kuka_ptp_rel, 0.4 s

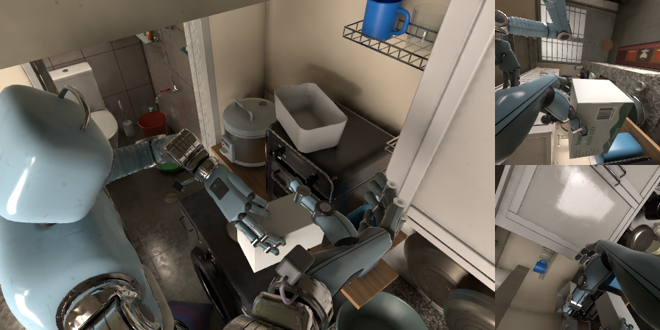R joints 21 68 51 134 -91 81 -54, 365 -256 821, 35 93 7, 91 -33 -26, 108, tips 16 23 126, 25 155 127, 7 155 127, -11 156 122, -28 156 103. L joints 47 39 -31 140 61 -68 -30, 368 -71 535, 68 -13 -72, 17 99 -2, 101, tips 11 -48 130, 26 -171 121, 7 -159 134, -9 -63 73, -21 -60 64. Torso joints 694. Camera 104 -436 1145, 39 61 -69, 83 -56 -3

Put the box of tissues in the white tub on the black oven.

R: PTP_REL {A1 0.03, A2 0.06, A3 -0.02, A4 0.03, A5 0.01, A6 -0.01, A7 0.07}
L: PTP_REL {A1 21.07, A2 -5.58, A3 1.43, A4 -1.38, A5 -4.59, A6 -18.37, A7 24.34}
L: GRIP(85.9)
